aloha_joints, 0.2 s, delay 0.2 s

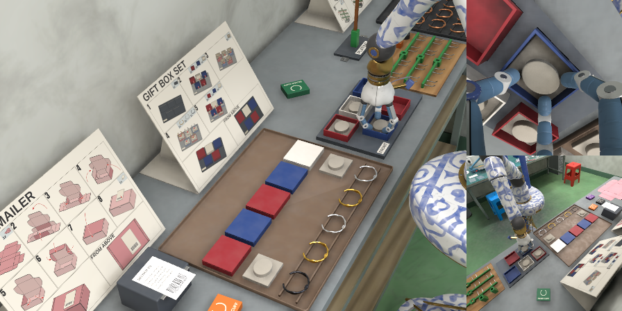R joints 46 43 17 111 -27 30 -113, 420 -241 35, -1 -3 -100, -23 97 -3, 45, tips 0 -42 146, 27 16 146, -15 9 146. Torso joints 531. Base. Camera -44 1222 1172, 42 -65 -63, -86 -50 -6
[0.809, 0.755, 0.292, 1.936, -0.479, 0.516, -1.975, 0.31, 0.000, -0.042, 0.146, 0.027, 0.016, 0.146, -0.015, 0.009, 0.146, 0.531, 0.000, 0.000, 0.000]

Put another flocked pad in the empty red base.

[0.815, 0.743, 0.299, 1.939, -0.475, 0.526, -1.979, 0.31, 0.000, -0.041, 0.146, 0.028, 0.016, 0.146, -0.015, 0.008, 0.147, 0.531, 0.000, 0.000, 0.000]
